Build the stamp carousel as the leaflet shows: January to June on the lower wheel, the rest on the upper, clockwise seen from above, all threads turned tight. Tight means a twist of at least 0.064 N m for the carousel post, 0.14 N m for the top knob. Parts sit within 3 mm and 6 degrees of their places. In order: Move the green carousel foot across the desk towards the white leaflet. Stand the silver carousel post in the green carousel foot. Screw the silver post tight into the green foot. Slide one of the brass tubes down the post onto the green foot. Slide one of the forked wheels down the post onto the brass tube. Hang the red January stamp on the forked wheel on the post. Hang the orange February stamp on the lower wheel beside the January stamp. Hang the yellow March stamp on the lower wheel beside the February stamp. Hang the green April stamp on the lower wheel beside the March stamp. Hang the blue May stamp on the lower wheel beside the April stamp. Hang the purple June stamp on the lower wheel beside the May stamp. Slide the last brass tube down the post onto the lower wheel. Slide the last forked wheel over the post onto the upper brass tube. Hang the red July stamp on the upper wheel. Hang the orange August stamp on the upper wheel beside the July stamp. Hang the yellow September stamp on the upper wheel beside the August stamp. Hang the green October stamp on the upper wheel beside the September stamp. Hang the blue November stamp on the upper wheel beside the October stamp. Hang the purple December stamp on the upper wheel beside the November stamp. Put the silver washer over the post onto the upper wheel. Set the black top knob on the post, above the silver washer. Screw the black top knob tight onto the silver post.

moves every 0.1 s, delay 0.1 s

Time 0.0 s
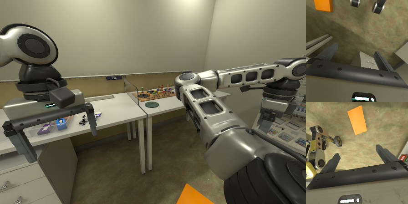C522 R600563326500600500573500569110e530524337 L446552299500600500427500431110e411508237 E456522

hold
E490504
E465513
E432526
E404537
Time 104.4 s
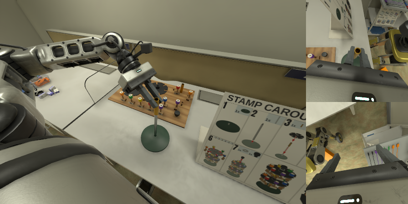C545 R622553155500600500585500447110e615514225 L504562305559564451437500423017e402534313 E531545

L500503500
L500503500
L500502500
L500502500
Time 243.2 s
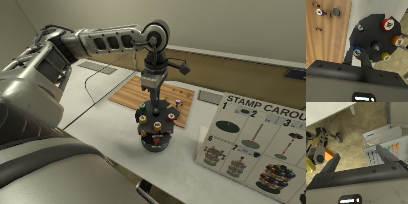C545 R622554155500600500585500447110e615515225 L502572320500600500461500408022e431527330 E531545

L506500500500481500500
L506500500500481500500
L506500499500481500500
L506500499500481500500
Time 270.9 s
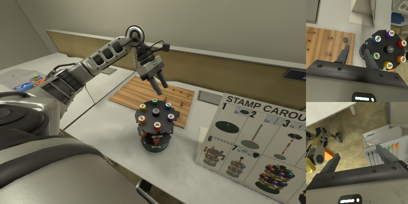C545 R622554155500600500585500447110e615515225 L513571334546584472449500414046e424553324 E531545

L527540505509494515500
L527541504508493515500
L527541503508493516500
L526540503507494516500
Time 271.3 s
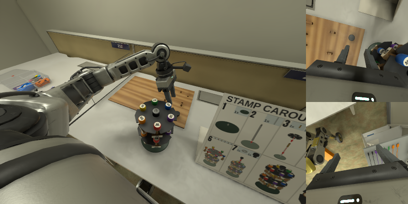C545 R622554155500600500585500447110e615515225 L524589336527595487458500409046e440557328 E531545

L523534503507495515500
L518530502506495514500
L512527502505495511500
L506524501503497508500
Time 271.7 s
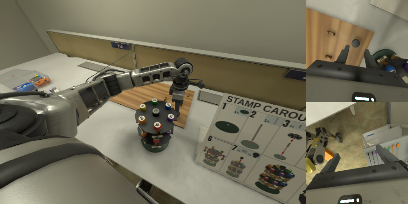C545 R622554155500600500585500447110e615515225 L533603337506600497465500406046e458559328 E531545

L502517500
L500511500501499501500
hold
L500501499500500500500
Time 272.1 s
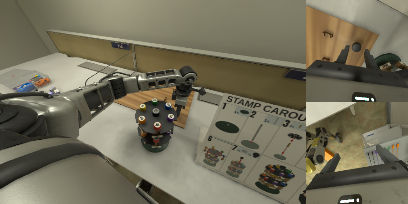C545 R622554155500600500585500447110e615515225 L534610338500600500468500405046e463561327 E531545

hold
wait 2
L500504501500498500500
L500508501500495500500
L500513501500492500500
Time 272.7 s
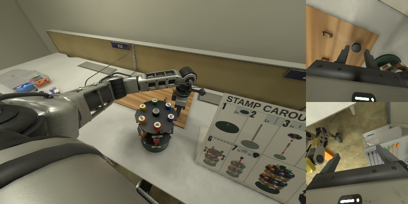C544 R622554155500600500585500447110e615515225 L534611338500600500470500405046e463561327 E531545

L500516501500491500500
L499513500500493500500
L500507500500496500500
L500502501500498500500
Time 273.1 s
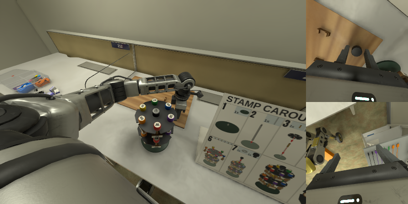C545 R622554155500600500585500447110e615515225 L534616338500600500480500402046e463564326 E531545

L500501500
hold
L500500500500500500495
hold
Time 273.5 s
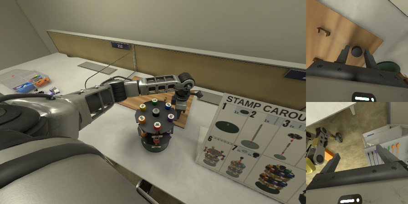C545 R622554155500600500585500447110e615515225 L534617338500600500481500402045e463564326 E531545

L500500500500500500495
hold
L500500500500500500495
hold
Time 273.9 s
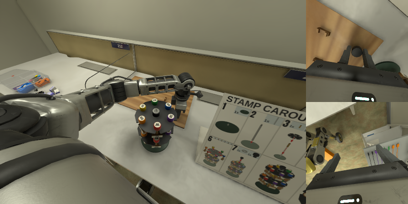C545 R622554155500600500585500447110e615515225 L534617338500600500482500402032e463564326 E531545

L500500500500500500495
hold
L500500500500500500495
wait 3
L500491500
L499480500
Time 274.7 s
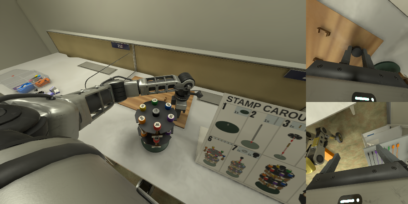C545 R622554155500600500585500447110e615515225 L534617338500600500482500402031e463564326 E531545

L498466499500497500500
L497456497500493500500
L493454493500488500500e495480508
L487457488500484501500e489473510
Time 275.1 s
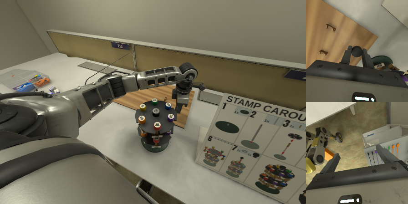C545 R622554155500600500585500447110e615515225 L533603337501600500486500401031e462559328 E531545

L483457484500483501500e484465511
L481455481499482500500e481458510
L481453480499482500500e483456507
L480453480499482501500e483454504
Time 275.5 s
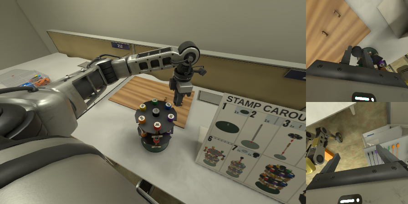C545 R622554155500600500585500447110e615515225 L527584331501600501511501401031e456544332 E531545

Re500499500 L478457478499482501500e481454500
L476463475499482500500e477462498
L471473470499482500500e475477496
L468482466499482500500e475486495
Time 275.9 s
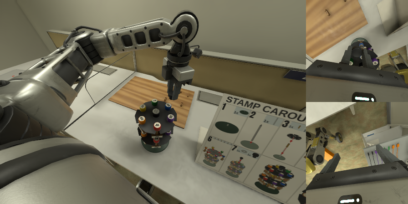C544 R622555155500600500585500447110e615515225 L516565320501600501540500408031e445525332 E531545

L469490468499483501500
L475495474499484501500
L484503483499488500500
L492508492499492500500
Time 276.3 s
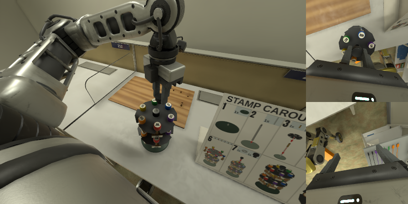C544 R622554155500600500585500447110e615515225 L504560309500600500559500420031e438522331 E531545

L497508497
L500505499
hold
L500501500
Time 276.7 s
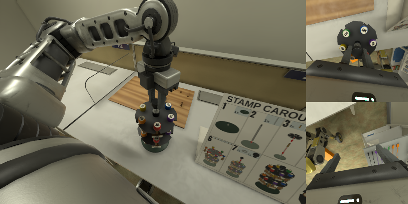C545 R622554155500600500585500447110e615515225 L502563307500600500565499424031e436523331 E531545

hold
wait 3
L501501500500499500500
L501503500
L501504499
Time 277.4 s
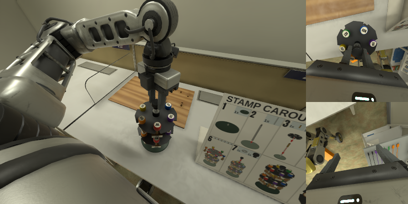C545 R622554155500600500585500447110e615515225 L503564307500600500566499425031e436523331 E531545

L500505499
L500506499
L500506500
L500504500
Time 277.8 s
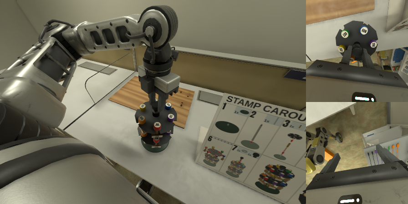C545 R622554155500600500585500447110e615515225 L503566306500600500566500425031e436524331 E531545

L500500500
L500500500500500500500
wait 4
L501500500500522500506
L501500500500545500500
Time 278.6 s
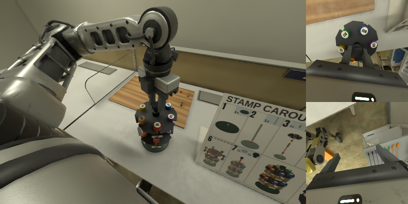C545 R622554155500600500585500447110e615515225 L503566306500600500566500425031e436524331 E531545

L500500500500554500500
L500500500500554500500
L500500500501555500500
L500500500501555500500e500503501
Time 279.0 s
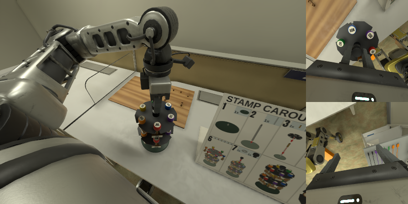C545 R622554155500600500585500447110e615515225 L503566306500600500499500400031e437527331 E531545

L500500500500554500500
L500500500500554500500e500500500
L500500500500555500500e497496500
L499500501500555499500
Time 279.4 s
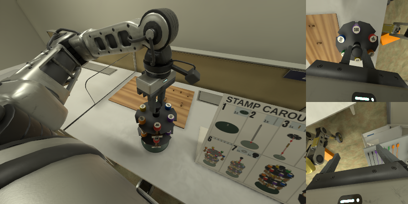C544 R622555155500600500585500447110e615515225 L503566306500600500426500432031e437529331 E531545

L499500501500554499500
L500500501501554500500e502502500
L500500501501555500500
L500500501500555499500e496496499
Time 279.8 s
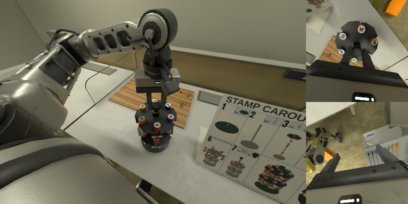C544 R622555155500600500585500447110e615515225 L502566306500600500400500507031e437529331 E531545

L500500501500554499500
L500500501501554500500e500499500
L501500501500555500500
L501500501500551500500
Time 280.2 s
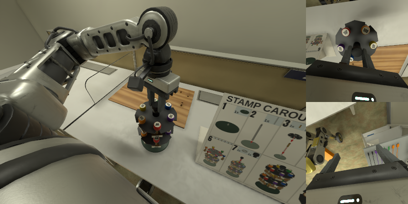C544 R622554155500600500585500447110e615515225 L502566306500600500437500577031e437528331 E531545

L501500501500532499500
L501500501500512499500
hold
hold
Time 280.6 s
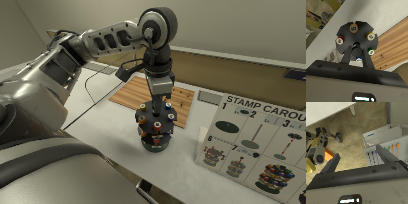C544 R622554155500600500585500447110e615515225 L502566306500600500481500598031e437530332 E531545

L500500500500500500500
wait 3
L500500500500500500510
hold
hold
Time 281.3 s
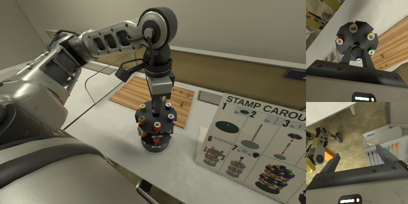C544 R622554155500600500585500447110e615515225 L502566306500600500482500598041e437530331 E531545

L500500500
L500500500500498500500
L501500500500481500500
L501500501500461500500
L500500501500451500500
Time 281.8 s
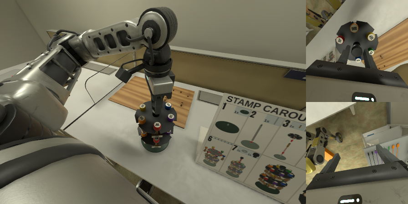C545 R622554155500600500585500447110e615515225 L502566306500600500471500596041e437530331 E531545

L500500500500448500500
L500500499500447500500e498492499
L500500500500447500500
L500500500500447500500
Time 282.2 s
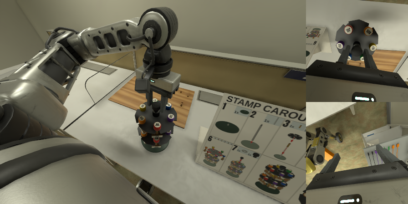C545 R622554155500600500585500447110e615515225 L502566306500600500413500549041e437528331 E531545

L500500500500448499500
L500500500500448500500
L500500500500447500500e498493499
L501500500500447500500
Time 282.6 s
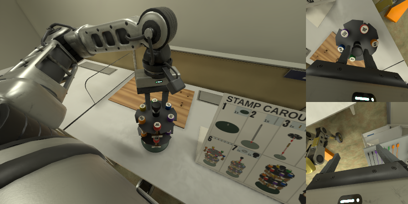C545 R622554155500600500585500447110e615515225 L502566306500600500404500473041e436526331 E531545

L500500500500448500500
L500500500500448500500
L500500500500447500500e498494499
L500500500500447499500
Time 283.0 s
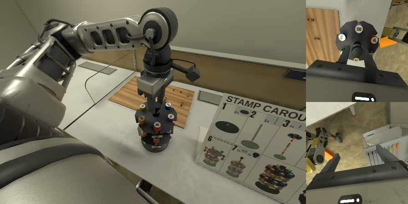C545 R622555155500600500585500447110e615515225 L502566306500600500451500413041e436524331 E531545

L500500500500448500500
L500500500500448500500
L500500500500447500500e498492498
L500500500500447500500
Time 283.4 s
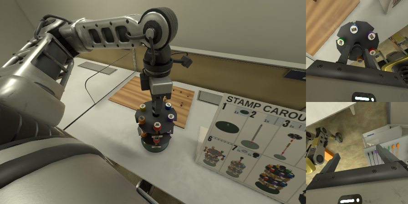C545 R622555155500600500585500447110e615515225 L502566306500600500527500404041e435522330 E531545

L500499500500448500500
L500500500500448500500
L500500500500447500500
L500500500500447500500e499492498
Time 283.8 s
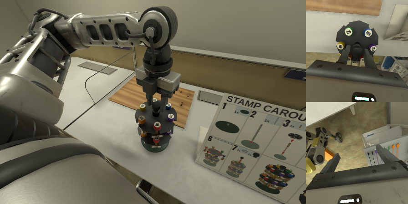C545 R622554155500600500585500447110e615515225 L502566306500600500587500451041e434519329 E531545

L501500500500449500500
L500500500500465500500
L500500500500486500500
hold
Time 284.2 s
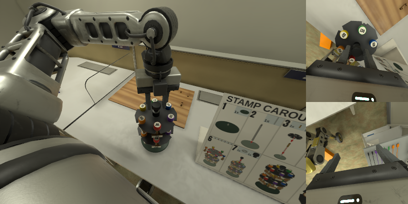C544 R622554155500600500585500447110e615515225 L502566306500600500599500517041e434516329 E531545

hold
L500500500500500500486
hold
hold
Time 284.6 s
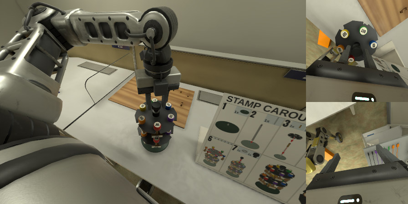C545 R622554155500600500585500447110e615515225 L502566306500600500598500520031e434516329 E531545

hold
L501500500500508500500
L501500500500529500500
L501500500500546500500
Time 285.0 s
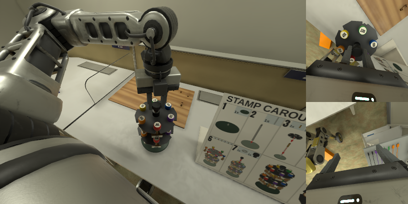C545 R622554155500600500585500447110e615515225 L502566306500600500600500510031e434516329 E531545

L500500500500552500500e500504501
L500500500500552500500
L500500500500552500500
L500500500500553500500
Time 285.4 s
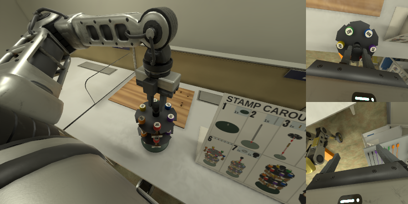C544 R622554155500600500585500447110e615515225 L502566306500600500579500438031e434518330 E531545

L500500500500553500500
L500500500500553500500e500504501
L500500500500552500500
L500500500500552500500
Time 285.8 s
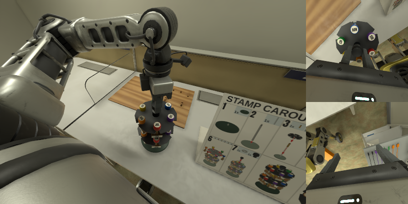C545 R622554155500600500585500447110e615515225 L502566306500600500511500401031e435521330 E531545

L500500500500553500500
L500500501500553500500e500504501
L500500501500553500500
L500500501501552500500
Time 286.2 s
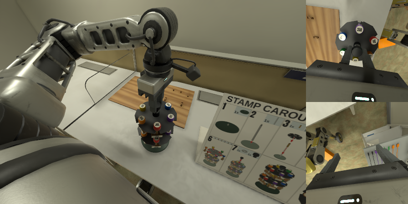C544 R622555155500600500585500447110e615515225 L502566306500600500438500422031e436524331 E531545

L500500501501552500500
L500500501500553500500e502502500
L501500501500553500500
L501500501500552499500
